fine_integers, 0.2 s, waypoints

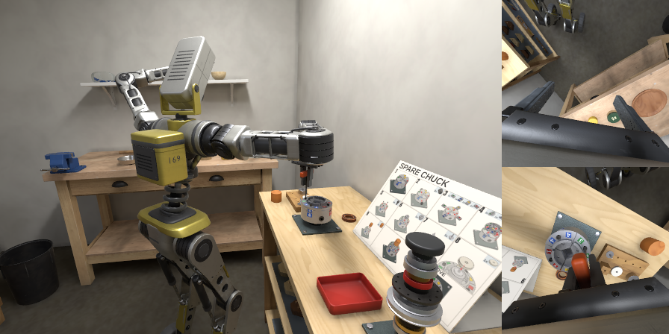R 312 -371 162, 2 0 -100, 12 99 0, 15. L 331 316 410, 0 0 -100, 0 100 0, 110. Base. Camera -552 -799 509, 74 60 -28, 62 -78 -3
31203,-37144,16234,1860,31124,46,1500,33067,31630,41033,-21,31409,-20,11000,0,0,0

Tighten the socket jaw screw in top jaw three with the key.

31291,-37246,15934,10095,29503,-119,0,33127,31573,41039,-21,31416,-9,11000,0,2,4
